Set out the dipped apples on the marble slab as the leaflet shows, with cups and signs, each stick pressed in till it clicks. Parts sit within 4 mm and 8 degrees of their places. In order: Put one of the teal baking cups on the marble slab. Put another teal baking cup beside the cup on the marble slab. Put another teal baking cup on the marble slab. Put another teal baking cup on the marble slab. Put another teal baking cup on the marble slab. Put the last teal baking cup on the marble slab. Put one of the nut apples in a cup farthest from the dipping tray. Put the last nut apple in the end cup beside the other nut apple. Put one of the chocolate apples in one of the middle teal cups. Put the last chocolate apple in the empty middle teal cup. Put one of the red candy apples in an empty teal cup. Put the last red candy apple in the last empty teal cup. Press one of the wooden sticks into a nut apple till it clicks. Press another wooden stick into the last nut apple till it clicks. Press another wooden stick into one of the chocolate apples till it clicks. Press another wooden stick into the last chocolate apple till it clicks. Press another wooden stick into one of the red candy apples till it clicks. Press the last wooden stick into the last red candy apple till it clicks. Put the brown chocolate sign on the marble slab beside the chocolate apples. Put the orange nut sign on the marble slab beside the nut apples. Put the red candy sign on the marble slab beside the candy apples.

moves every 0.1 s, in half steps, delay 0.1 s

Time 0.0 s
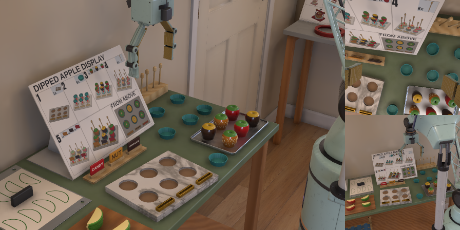C528 R491668651500600500556500583176e585518622

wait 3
B500498501
R498500502 B500497502
R498500502500502500500 B500497503
B500497504
R498500502500502500500 B500496504
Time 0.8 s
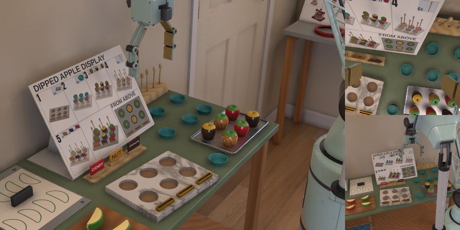C528 R491668650500600500556500583176e585518623

B500494504
R497500503500502500500 B500494505
R497500503 B500493506
R496500501500502500500 B500493506
R495500503500504500500 B500492507
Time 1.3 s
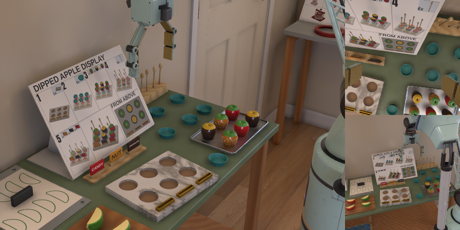C528 R491668651500600500556500583176e586519624

R495500503 B500491508
R495500503500504500500 B499491508
R495498503 B499490508
R493498503500504502500 B500489509
R492502507500504500500 B500489510
